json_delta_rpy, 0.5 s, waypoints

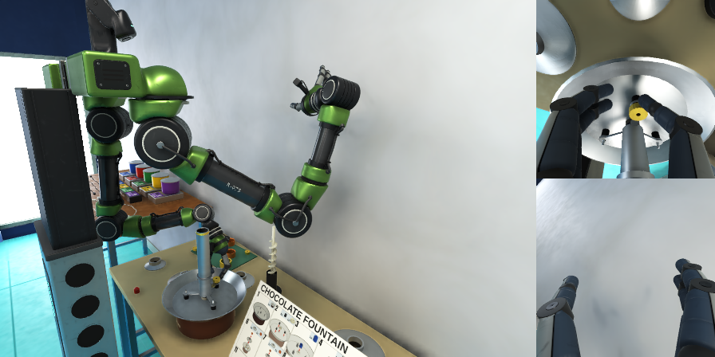R 567 -244 825, 62 73 29, 33 -58 75, 126, tips 0 -75 146, 12 74 147, -12 74 147. L 326 -30 134, -13 -5 -99, 36 -93 0, 34, tips 0 26 145, 12 -25 147, -12 -25 147. Base. Camera -207 -907 810, 65 71 -28, 74 -67 2

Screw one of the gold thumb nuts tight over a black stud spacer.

{"right": {"position": {"x": -0.7, "y": -0.3, "z": 0.2}, "index": {"index_x": 0.0, "index_y": -0.1, "index_z": 0.0}, "middle": {"middle_x": 0.0, "middle_y": -0.1, "middle_z": 0.0}}, "left": {"position": {"x": -14.9, "y": -28.7, "z": 0.1}, "rotation": {"roll": 0.0, "pitch": -0.1, "yaw": 0.0}, "thumb": {"thumb_x": 0.0, "thumb_y": 0.6, "thumb_z": 0.5}, "index": {"index_x": 0.0, "index_y": 0.1, "index_z": 0.1}, "middle": {"middle_x": 0.0, "middle_y": 0.2, "middle_z": -0.1}}, "base": {"forward": -0.1, "left": 0.2, "turn_left": 0.0}}
